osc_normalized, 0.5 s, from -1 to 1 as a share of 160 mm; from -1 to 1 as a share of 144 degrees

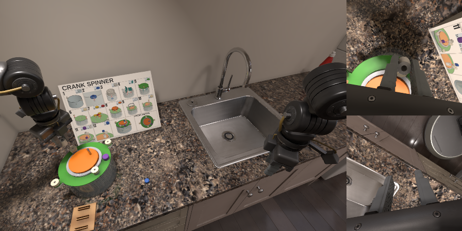R 429 -250 211, 0 0 -100, -95 33 0, 35. L 460 481 173, 5 17 -98, 97 -25 1, 20. Base. Camera 132 11 675, 72 9 -69, 13 -99 0

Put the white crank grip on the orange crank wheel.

[0.000, 0.000, 0.000, 0.000, 0.000, 0.000, 0.35, -0.072, -0.585, 0.267, 0.001, -0.002, -0.001, 1.00, 0.000, 0.000, 0.000]
